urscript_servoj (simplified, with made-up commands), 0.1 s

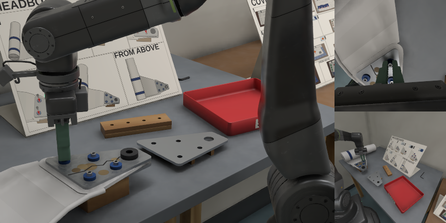R joints -60 18 91 0 71 165, 322 324 76, 0 0 -100, 97 -26 0, 9. Torso joints 319. Base. Camera -519 575 530, 81 -44 -40, -47 -88 1
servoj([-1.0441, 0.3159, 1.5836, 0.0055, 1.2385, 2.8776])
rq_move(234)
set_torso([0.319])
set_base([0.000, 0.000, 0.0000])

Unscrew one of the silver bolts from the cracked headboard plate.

servoj([-1.0429, 0.3187, 1.5813, 0.0044, 1.2411, 2.8757])
rq_move(254)
